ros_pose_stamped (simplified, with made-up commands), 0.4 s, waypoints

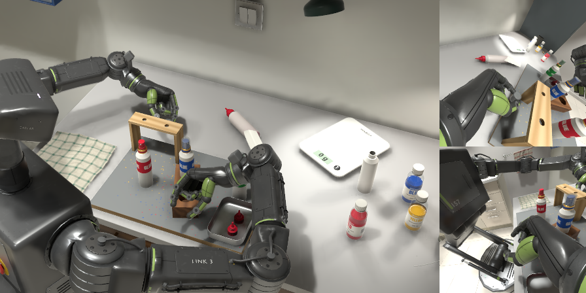R 343 -118 119, -78 0 -63, -4 100 4, 23, tips 16 20 124, 15 74 126, 6 43 74, -10 40 66, -21 39 59. L 554 173 91, -45 -75 -48, -88 47 10, 7, tips 15 -31 124, 15 -62 125, 7 -45 63, -10 -42 56, -22 -42 51. Base. Camera -291 -846 1187, 53 51 -67, 69 -72 0
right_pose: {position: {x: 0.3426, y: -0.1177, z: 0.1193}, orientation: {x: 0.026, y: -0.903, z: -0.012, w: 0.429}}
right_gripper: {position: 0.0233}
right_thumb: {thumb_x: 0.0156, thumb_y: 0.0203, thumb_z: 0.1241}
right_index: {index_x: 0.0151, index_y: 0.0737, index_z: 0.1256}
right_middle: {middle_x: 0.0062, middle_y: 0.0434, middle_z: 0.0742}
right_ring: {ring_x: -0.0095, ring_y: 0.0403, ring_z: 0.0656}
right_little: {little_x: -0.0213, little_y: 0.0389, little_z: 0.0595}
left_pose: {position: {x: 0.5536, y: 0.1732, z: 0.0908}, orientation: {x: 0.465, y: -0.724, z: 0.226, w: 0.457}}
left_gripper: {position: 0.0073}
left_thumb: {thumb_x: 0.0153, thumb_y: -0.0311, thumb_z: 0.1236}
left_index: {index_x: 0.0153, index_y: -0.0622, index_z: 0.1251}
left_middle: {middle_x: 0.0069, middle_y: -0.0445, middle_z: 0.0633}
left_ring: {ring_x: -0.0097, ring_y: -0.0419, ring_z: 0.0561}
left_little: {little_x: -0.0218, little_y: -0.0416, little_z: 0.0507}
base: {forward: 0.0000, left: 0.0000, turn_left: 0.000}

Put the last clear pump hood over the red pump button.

right_pose: {position: {x: 0.3424, y: -0.1179, z: 0.1197}, orientation: {x: 0.026, y: -0.903, z: -0.012, w: 0.429}}
right_gripper: {position: 0.0232}
right_thumb: {thumb_x: 0.0156, thumb_y: 0.0198, thumb_z: 0.1241}
right_middle: {middle_x: 0.0062, middle_y: 0.0436, middle_z: 0.0745}
right_ring: {ring_x: -0.0096, ring_y: 0.0396, ring_z: 0.0649}
right_little: {little_x: -0.0209, little_y: 0.0389, little_z: 0.0590}
left_pose: {position: {x: 0.5259, y: 0.1795, z: 0.1691}, orientation: {x: 0.345, y: -0.785, z: 0.150, w: 0.493}}
left_gripper: {position: 0.0000}
left_thumb: {thumb_x: 0.0162, thumb_y: -0.0436, thumb_z: 0.1198}
left_index: {index_x: 0.0171, index_y: -0.0498, index_z: 0.1211}
left_middle: {middle_x: 0.0069, middle_y: -0.0441, middle_z: 0.0637}
left_ring: {ring_x: -0.0102, ring_y: -0.0424, ring_z: 0.0557}
left_little: {little_x: -0.0214, little_y: -0.0417, little_z: 0.0506}
